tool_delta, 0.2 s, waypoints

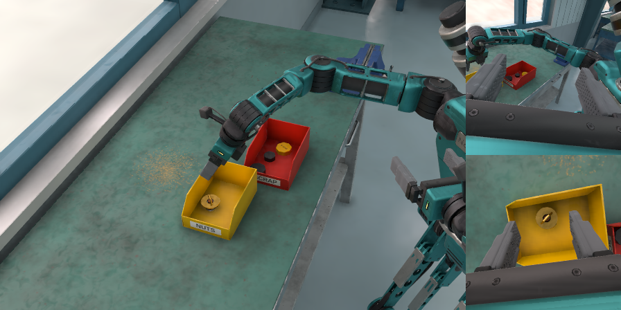R -83 992 1086, -42 89 18, 39 0 92, 67. L 323 699 759, -21 7 97, 98 3 21, 94. Camera 1161, -2 66 75, 100 3 0

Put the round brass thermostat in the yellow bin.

done
